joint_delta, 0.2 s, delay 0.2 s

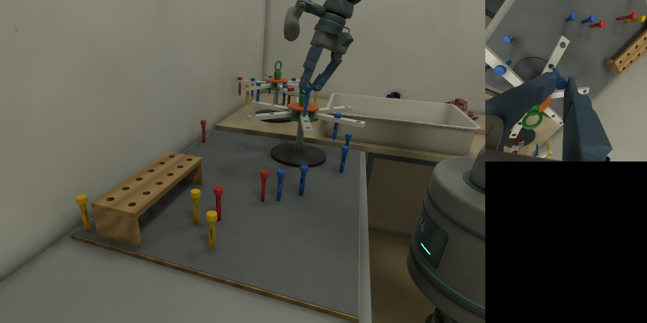R joints 31 8 118 20 45 26, 466 -195 261, 29 10 -95, 90 32 31, 17. Torso joints 142. Base. Camera 485 648 409, 15 -90 -41, -98 -18 3

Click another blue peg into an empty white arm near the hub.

R498514495482510488491 B500500500
